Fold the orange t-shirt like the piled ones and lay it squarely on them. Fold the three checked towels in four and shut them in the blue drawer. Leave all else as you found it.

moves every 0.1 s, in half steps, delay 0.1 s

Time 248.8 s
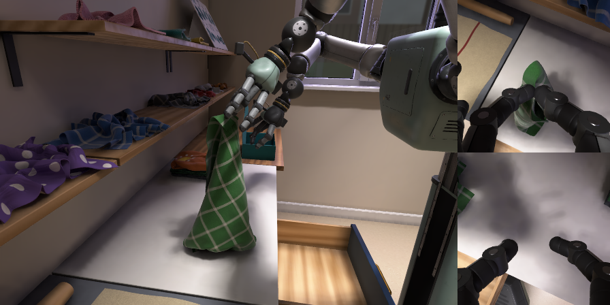C518 R527573488447583484470500595032t500474644i523602629m500524646r477602629e596482561 L502531410435575487480500598000t500510645i523422645m500494648r477423645e561439359

R500524482500490500500 L526534468501496496500
R500524482500490498500 L524534470501496496500e494508491
R501522485500490498500 L524532470501496494500
R499518488500492500500 L521528475501496496500
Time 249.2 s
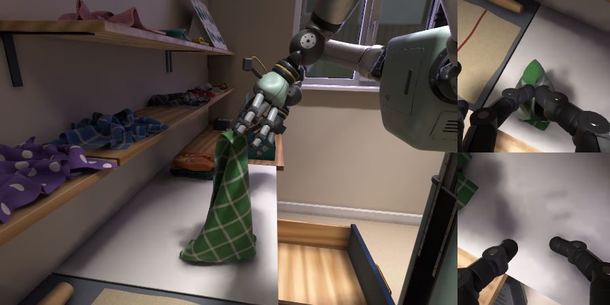C518 R526579485449584480463500593032t500474644i523602629m500524646r477602629e593486560 L507539403438577486477500597000t500510645i523422645m500494648r477423645e559441355

R500514490500494500500 L516522480500496498500
R500510492 L513516485500498498500
R501504496500498500500 L508506492
hold
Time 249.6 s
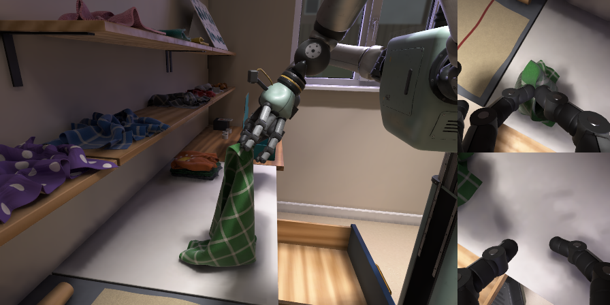C518 R526583482450584477459500591032t500474644i523602629m500524646r477602629e592488559 L511544399440579484475500597000t500510645i523422645m500494648r477423645e558443354

hold
hold
hold
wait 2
R497502488502504498500t500502500m500498500 L501500496
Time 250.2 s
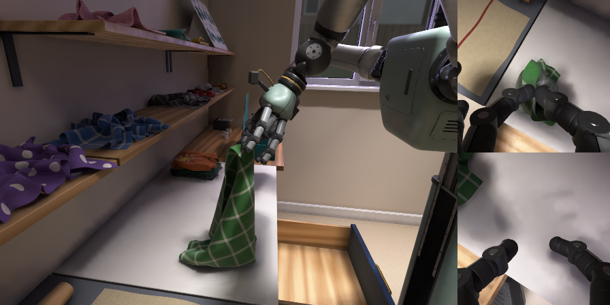C518 R526583482450584477458500591032t500474644i523602629m500524646r477602629e592489559 L511544399440579484475500597000t500510645i523422645m500494648r477423645e558443353

R492504475501506496500m500496499r500500501 L501500494
R488508462503510493500t500510497i500496503m500484495r500498502e440486450 L500502492
R485514452502514491500t500501501i500501500m500499501r500500501e428482434 L500502490500502500500
R481518443504516489500t500506499i500499501m500493499r500498502e422490423 L501502487
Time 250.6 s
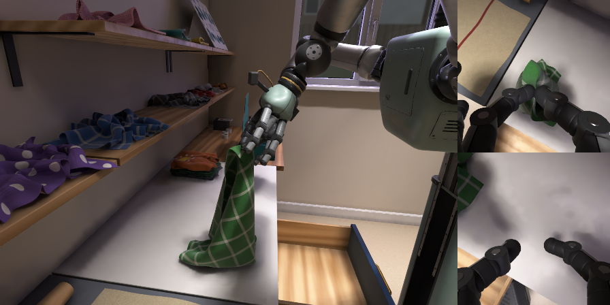C518 R524585477452586481464500593019t500479643i523600631m500515644r477602630e584487553 L511545398440579484475500597000t500510645i523422645m500494648r477423645e558443352

R478520439503518487500t500497501i500502498m500507502r500501499e424500416 L501500485500502500500
R478520439503518487500t500498501m500505501 L499500488500504500500
R478524439503518487500 L499500488
R477524442503518487500 L501500487500502502500
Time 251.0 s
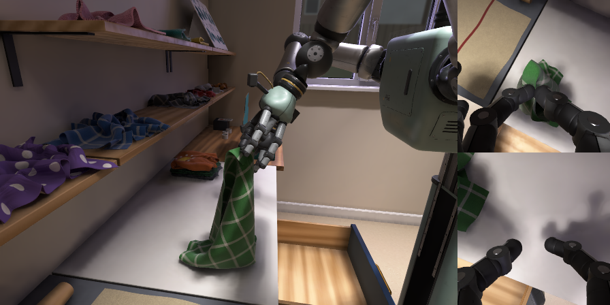C518 R519590464459591489477501597024t500478644i523602629m500520646r477602629e568486535 L510545395440579486477500597000t500510645i523422645m500494648r477423645e558444349

R477526444504518489500 L502500489500502502500
R478528445502518489500 L500498492500502500500
R476530448501518487500 L500498492500502500500
R477530450501516487500 L500498492500502500500
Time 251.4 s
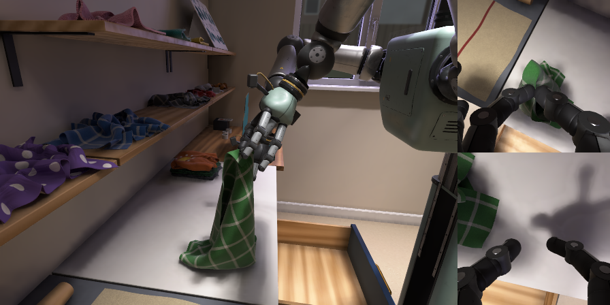C518 R514596452467594496490501600026t500478645i523602629m500521646r477603629e558490517 L510546393440579487479500598000t500510645i523422645m500494648r477423645e559445345

R477532450502516489500 L502498491500502500500
R477534452500516490500 L502498491500504500500
R478538454498516490500 L501498494
R478540458498516490500 L501498494500502500500
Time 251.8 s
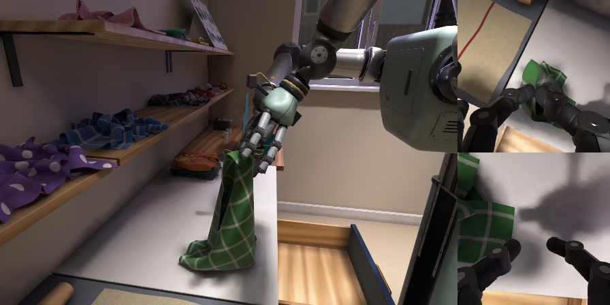C518 R508604441475597500503500600026t500478645i523602629m500521646r477603629e553497501 L510546391439579488481500598000t500510645i523422645m500494648r477423645e560446341

R476540458500514490500 L501498496
R477540462500514490500 L503498495500502500500
R481536467498512492500 L503498495
R486528474499510494500 L502498498
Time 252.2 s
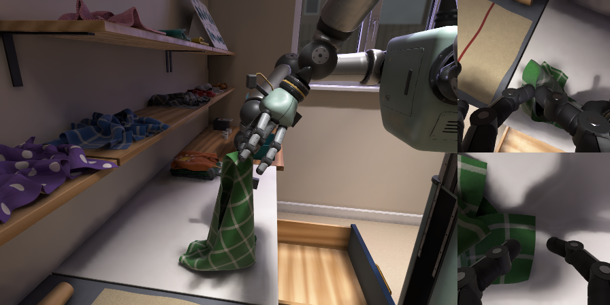C518 R503613432484599502514500599026t500478645i523602629m500521646r477603629e552506485 L509546389439579489482500598000t500510645i523422645m500494648r477423645e560447339

R492518483499506496500 L502498500
R496510493
hold
hold
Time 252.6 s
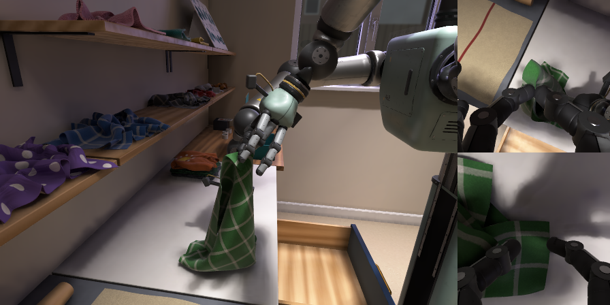C518 R501617428486599503518500598026t500478645i523602629m500521646r477603629e553512477 L509546389439579489483500598000t500510645i523422645m500494648r477423645e561448338

hold
hold
R503498503500502500500
R503498505 L503498503
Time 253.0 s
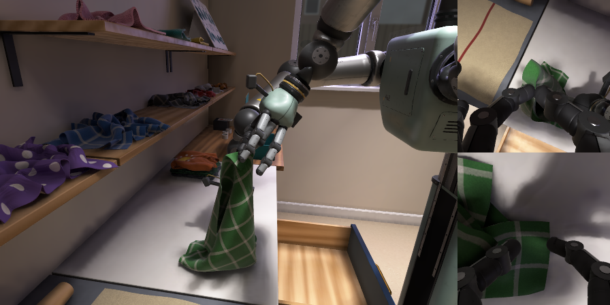C518 R501617428486599503518500598026t500478645i523602629m500521646r477603629e553512477 L509546389439579489483500598000t500510645i523422645m500494648r477423645e561448338

hold
hold
hold
hold
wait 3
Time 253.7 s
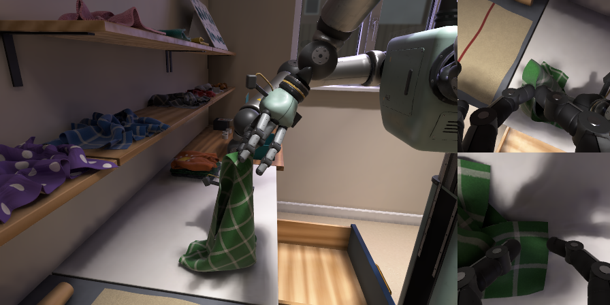C518 R501617429486599503518500598026t500478645i523602629m500521646r477603629e553512477 L509546389439579489483500598000t500510645i523422645m500494648r477423645e560448338

hold
R502500500
R500504498
R499508496
R499512494
R501516494
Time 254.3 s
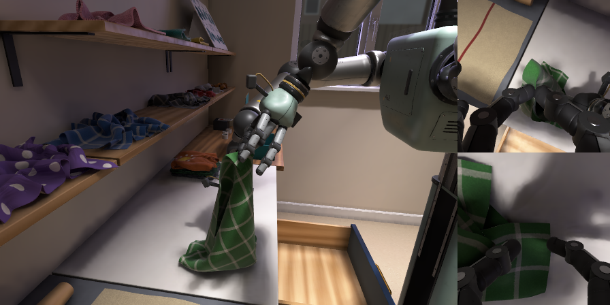C518 R500618428486599503518500598026t500478645i523602629m500521646r477603629e553513476 L509546389439579489483500598000t500510645i523422645m500494648r477423645e560448338

R501518496
R502516498
R502514500
R502512502
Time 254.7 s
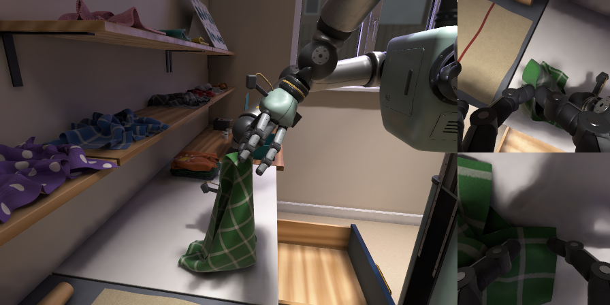C518 R500622427487599503518500598026t500478645i523602629m500521646r477603629e554516473 L509546389439579489482500598000t500510645i523422645m500494648r477423645e560448338

R502508502
R502502502
R502500502
hold
Rt500499500
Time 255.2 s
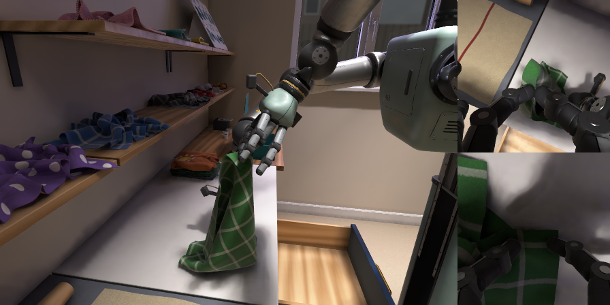C518 R500625427486599503518500598026t500478645i523602629m500521646r477603629e554517472 L509546389439579489483500598000t500510645i523422645m500494648r477423645e560448338

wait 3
R502500502
R502502500
R502504500
Rt500498501
R502504502
hold
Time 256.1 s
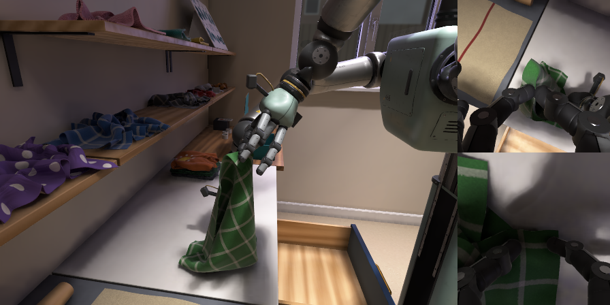C518 R500625426486599502518500598025t500478644i523602629m500521646r477603629e554517472 L509546389439579489483500598000t500510645i523422645m500494648r477423645e560448338

Rt500497501
hold
Rt500499501m500499501
R504504499t500503501m500496501
R503504497
R502504498t500504501m500495500
R502504498t500504501m500494500
Rt500504500m500494500
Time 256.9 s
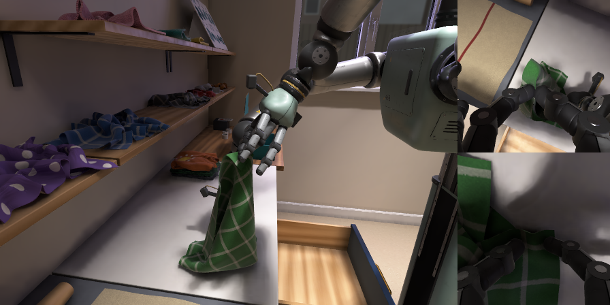C518 R500625426486599502518500598018t500482645i523602629m500517647r477603629e555518471 L509546389439579489482500598000t500510645i523422645m500494648r477423645e560448338

R504506499t500505500m500495500
R504506499t500505500m500494500
R504504499m500495500
R504504499t500504501m500495500
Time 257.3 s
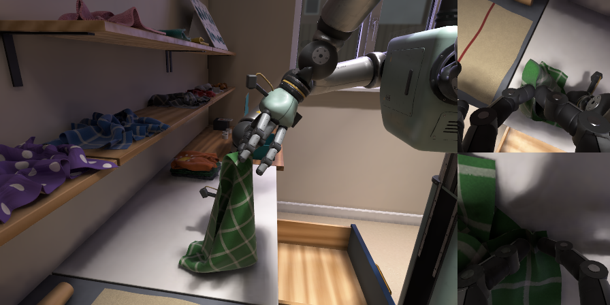C518 R499625424486599502518500598006t500488644i523602629m500511647r477603629e555518470 L509546389439579489482500598000t500510645i523422645m500494648r477423645e560448338

R504504499t500504501m500495500
R503506497t500504501m500494500
R503506497t500505498i500500501m500490496r500499501
Rt500518490i500498502m500470482r500496504
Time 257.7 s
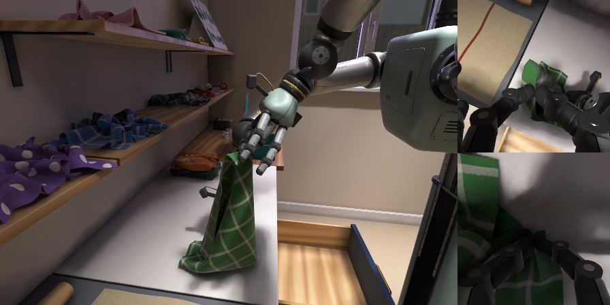C518 R499625424486599503518500598000t500491646i523602629m500509648r477603629e555518469 L509546389439579489483500598000t500510645i523422645m500494648r477423645e560448338

Rt500529481i500494505m500456466r500494505
Rt500533478i500494505m500452461r500494505
Ri500494505r500494505
Ri500494505r500494505
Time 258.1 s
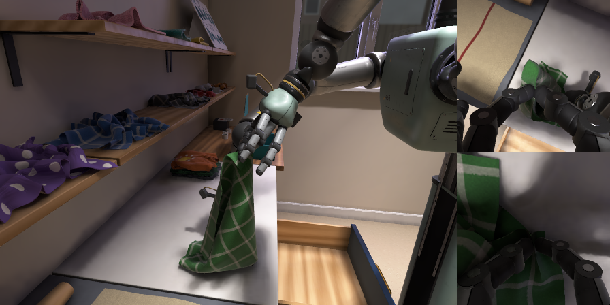C518 R499625423486599503518500598000t500492645i523598633m500508647r477597634e555518468 L509546389439579489483500598000t500510645i523422645m500494648r477423645e560448338

Ri500493505r500493505
Ri500493504
Ri500493504
Ri500493504r500496502
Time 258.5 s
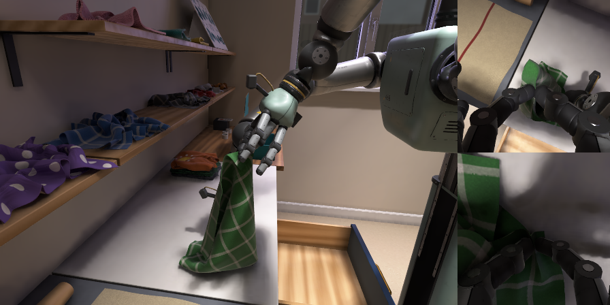C518 R499625423486599503518500598000t500492645i523590639m500508647r477590639e555518468 L509546389439579489482500598000t500510645i523422645m500494648r477423645e560448338

Ri500493504r500496503
R504504501i500493504r500495503
R505498503i500494503r500497502
R505490503r500500499
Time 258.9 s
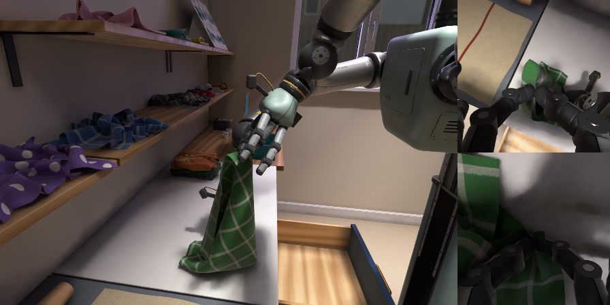C518 R499625423486599503518500598000t500492645i523582643m500508647r477586642e555518468 L509546389439579489483500598000t500510645i523422645m500494648r477423645e560448338

R504478507r500500499
R504468509r500499500
R506462511501500504500i500499500r500495502 L505496503
R507462515502500508500r500494503
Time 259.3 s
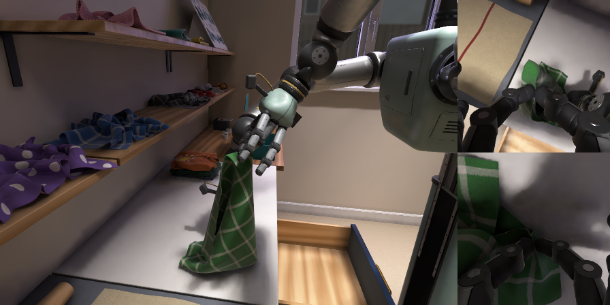C518 R499621424486599503518500598000t500491645i523579645m500508647r477584642e554515471 L509546389439579489482500598000t500510645i523422645m500494648r477423645e560448338

R508464519502500510500
R511464522503500512500
R513466524503500512500
R516468525500500510500
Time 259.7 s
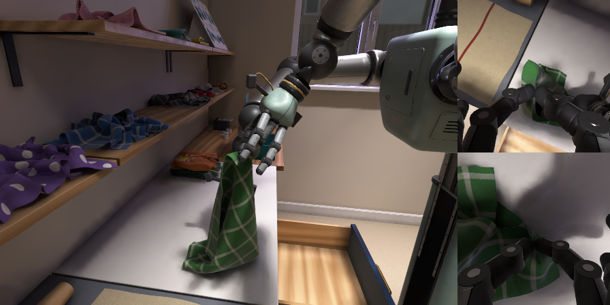C518 R501613428479598504518500598000t500491645i523577645m500508647r477578645e552508479 L509546389439579489483500598000t500510645i523422645m500494648r477423645e560447338

R516472525500500510500
R514474528502500510500
R513482522501500506500
R510486516501500504500
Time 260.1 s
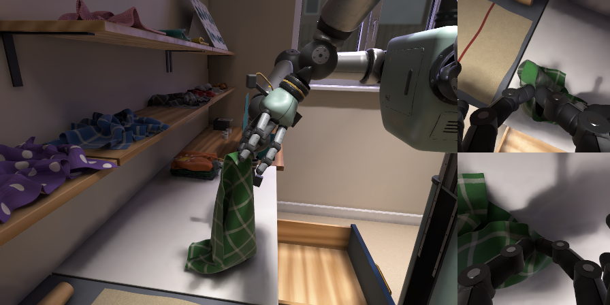C518 R503607433472596505518500598000t500491645i523577645m500508647r477578645e552503488 L509546389439579489483500598000t500510645i523422645m500494648r477423645e560448338

R506494509
hold
hold
R502498502
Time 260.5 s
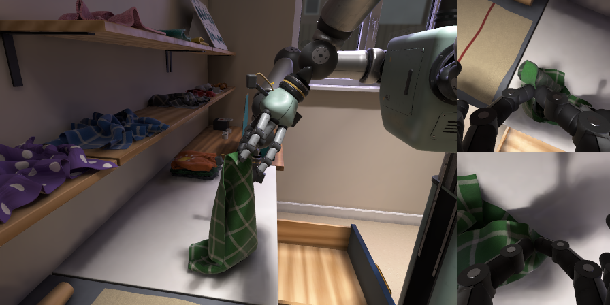C518 R504605435470595505518500598000t500491645i523578645m500508647r477578645e552501490 L509546389439579489483500598000t500510645i523422645m500494648r477423645e561448338

hold
R502498502500500502500
hold
hold
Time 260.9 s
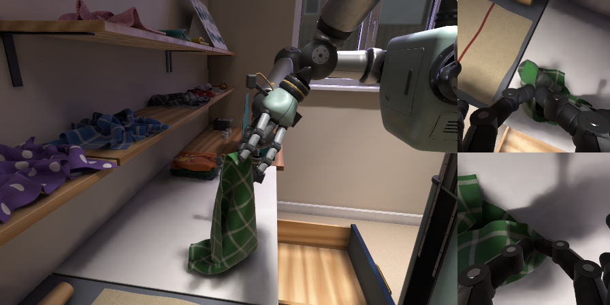C518 R504605435470595506518500598000t500491645i523577645m500508647r477578645e552501490 L509546389439579489482500598000t500510645i523422645m500494648r477423645e560448338

hold
hold
hold
hold
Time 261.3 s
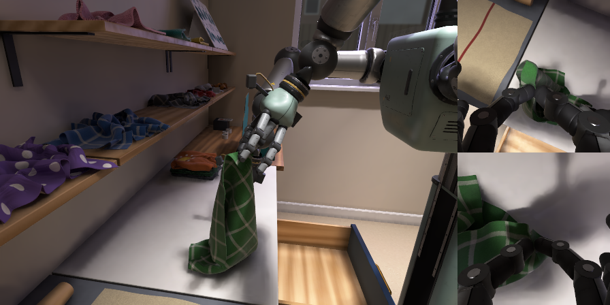C518 R504606435469595506518500598000t500491645i523578645m500508647r477578645e552501490 L509546389439579489483500598000t500510645i523422645m500494648r477423645e560448338

hold
hold
hold
hold
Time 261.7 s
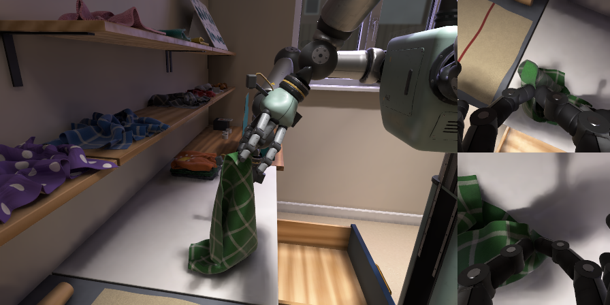C518 R504606435469595506518500598000t500491645i523578645m500508647r477578645e552501490 L509546389439579489483500598000t500510645i523422645m500494648r477423645e560448338

hold
hold
hold
R506490511500500502500 L502496502500502500500
